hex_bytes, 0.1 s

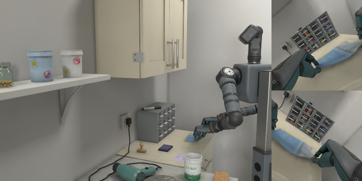R 478 590 1932, -45 89 8, -82 -45 36, 0, tips 15 38 126, 16 53 126, 6 45 63, -10 43 56, -22 42 51. L 394 592 1755, -34 89 30, 79 44 -42, 0, tips 15 -39 125, 17 -53 126, 6 -45 62, -10 -43 56, -22 -42 51. Camera 621, 0 15 99, 100 1 0

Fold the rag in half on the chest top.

8078877B586480380DFFF8008008008008008008008008008008008008008008008087787B37A78027F3FFF800800800800800800800800800800800800800800800
